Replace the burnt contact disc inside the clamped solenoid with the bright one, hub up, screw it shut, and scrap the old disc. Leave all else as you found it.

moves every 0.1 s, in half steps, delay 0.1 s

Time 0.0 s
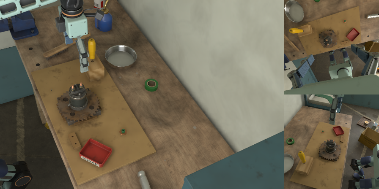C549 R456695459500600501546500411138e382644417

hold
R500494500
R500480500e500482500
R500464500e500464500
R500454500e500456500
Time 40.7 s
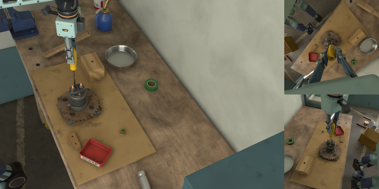C549 R450706472500600500510500600026e382630418

R500478500500552500500
R500476500500586500500
R500484500498602499500
R501496498498606499500
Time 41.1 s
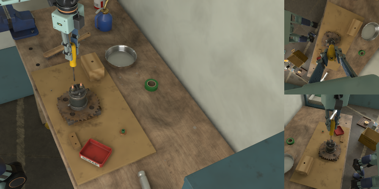C549 R450701472500600500553500585026e382629418

R503500497500608500500
R504500495500606500500
R503500493498606499500
R504500491498606499500
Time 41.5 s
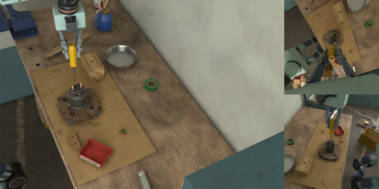C549 R451701471500600500598500521026e382630418

R506500490501608498500
R507500488501608498500
R507500488500608500500
R507498488498606499500
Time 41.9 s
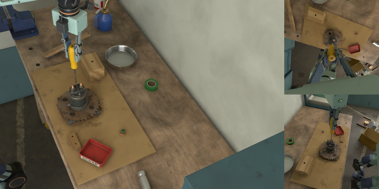C549 R452701469500600500583500444026e381629418

R507500488498606499500
R507500488500606500500
R507500488500606500500
R505498487498606499500
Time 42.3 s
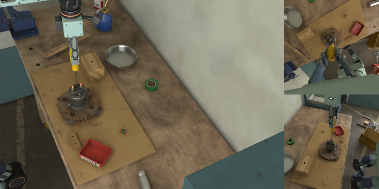C549 R454701466500600500517500402026e381629418

R504500489499606497500
R507500488501606498500
R507500488501608498500
R504498491500606500500
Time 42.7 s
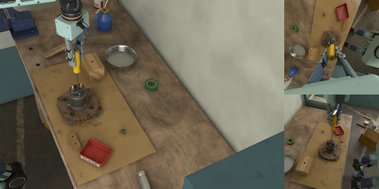C549 R455701464500600500442500419026e380629418

R503498493498606499500e494500509
R505500493498606499500
R501500496500606500500
R501500496501600498500
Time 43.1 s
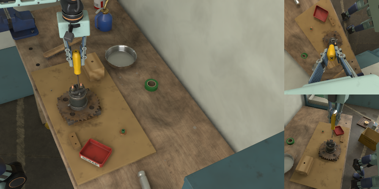C549 R456701462500600500401500485026e380629419

R501500498501562498500
R500500500500522500500
hold
hold
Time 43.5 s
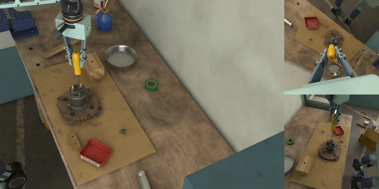C549 R456701462500600500403500523026e379629419

R498512499500500500500
R498524499
R500526500
R500522500
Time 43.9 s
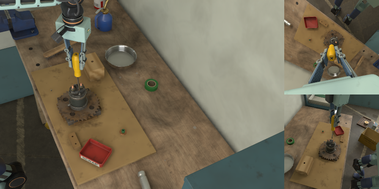C549 R456705462500600500403500523026e379629419

R500520500
R500520500500494500500
R500512500500456500500
R500508500500416500500
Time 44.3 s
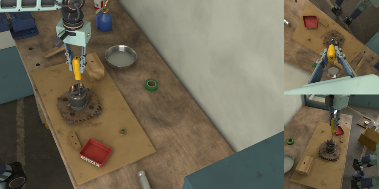C549 R456708462500600500401500517026e380629420

R500506500499400502500
R500506500499396502500
R500506500499394502500
R500506500499394502500
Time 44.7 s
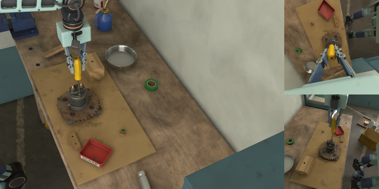C549 R456709462500600500416500446026e380629419

R500506500499392502500
R498506499499392502500
R498506499499394502500
R498506499499394502500
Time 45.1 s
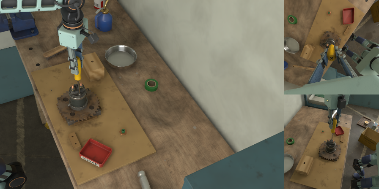C549 R456709462501600500480500402026e380629418

R500506500499394502500
R500506500499392502500
R498506499499394502500
R498506499499394502500
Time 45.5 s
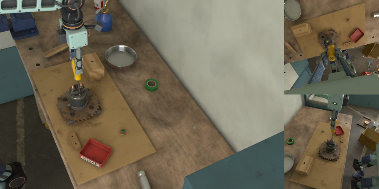C549 R456708462501600500555500417026e381629417

R498506499499392502500
R501506498499394502500
R501506498499394502500
R501506498499394502500
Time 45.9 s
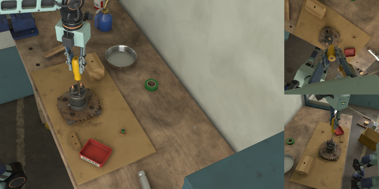C549 R455708462501600500598499481026e381629416

R500506500499394502500
R500506500499394502500
R498506499499394502500
R498506499499394502500
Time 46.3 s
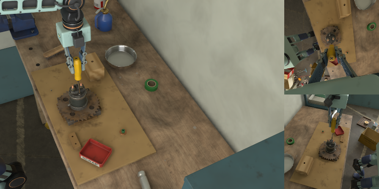C549 R456708462501600500583499556026e382629416

R500506500499394502500
R501504498499402502500
R501496498499452502500
R498488499497514501500
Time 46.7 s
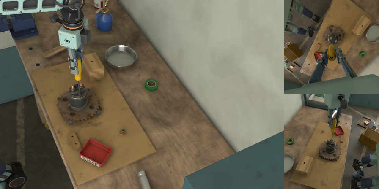C549 R456708462500600501526499597026e382629415

R498486499498564499500
R500494500498596499500
R500500500500610500500
R499500502500610500500
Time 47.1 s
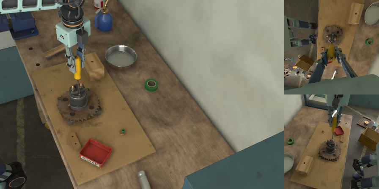C549 R456707461500600500571500570026e382629415

R497498501500610500500
R500500500498612499500
R500500500498612499500
R500500500500610500500
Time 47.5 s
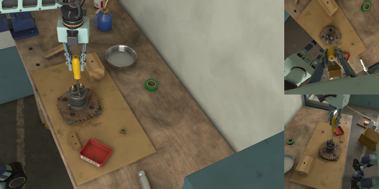C549 R455707462500600499600500494026e382629416

R500498500501610498500
R500500500499610497500
R499500502498612499500
R500500500500610500500
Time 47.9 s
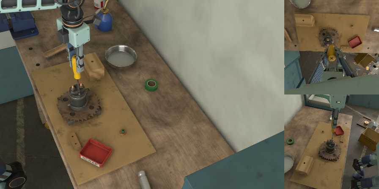C549 R455707462500600500564500423026e381629416

R502500501500612500500
R500500500500612500500e494500509
R500500500500610500500
R499500502499610497500
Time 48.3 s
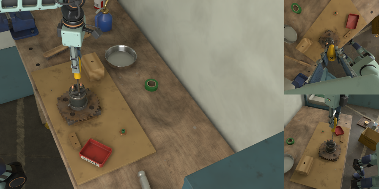C549 R455707462499600500485500401026e381629418

R503500499499612497500
R500498500500612500500
R500498500500612500500
R500500500498610499500
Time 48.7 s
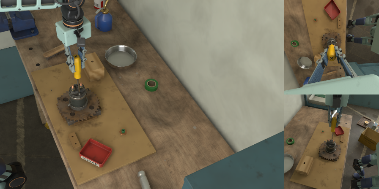C549 R456707462500600500416500445026e380629419

R500500500499610497500
R501500498501604498500
R500500500500566500500
R500500500500524500500
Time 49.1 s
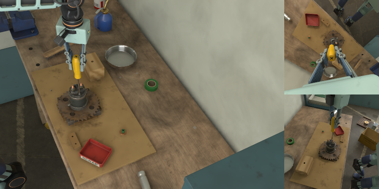C549 R456707462500600500402500519026e380629419

hold
hold
R500508500
R502516501500492500500
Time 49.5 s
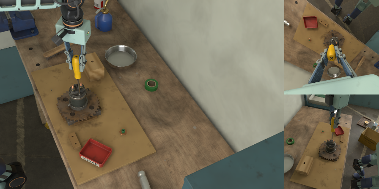C549 R456707462500600500403500523026e380629419

R501514503500456500500
R499506502500418500500
R500504500500398500500
R500504500501394503500
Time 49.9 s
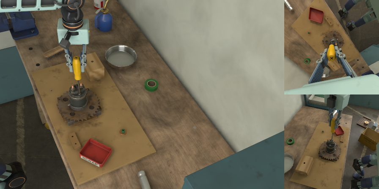C549 R456708462501600500402501482026e380629419

R500504500501394503500
R499504502499394502500
R499504502499392502500
R500504500501392503500
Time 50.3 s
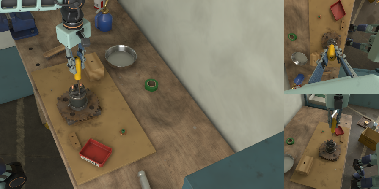C549 R456708462501600500443500418026e380629418

R498504499501392503500
R498504499501394503500
R497504501499394502500
R498504499499394502500
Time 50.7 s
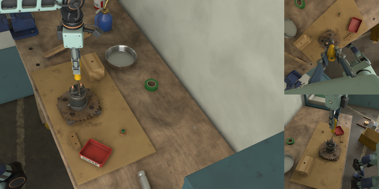C549 R456708462501600500519500402026e381629417

R498504499501392503500
R499504497501392503500
R498504499499394502500
R498504499499394502500
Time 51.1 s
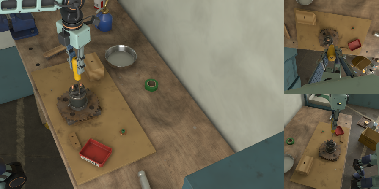C549 R455708462501600500583500444026e381629416

R500504500499392502500
R500504500499392502500
R500504500499394502500
R499504497499394502500
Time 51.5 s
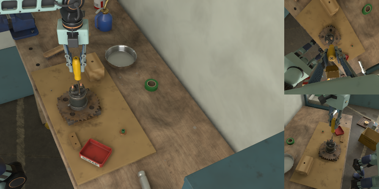C549 R455708462501600500598499520026e381629416

R501504498499392502500
R501504498499392502500
R500504500499394502500
R500502500499406502500
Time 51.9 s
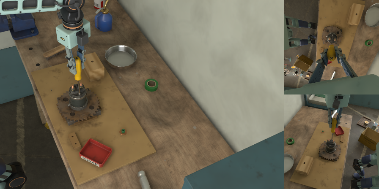C549 R456708462501600500554499584026e382629415

R500496500499452502500
R499488497500512500500
R498486499500564500500
R498492499500596500500
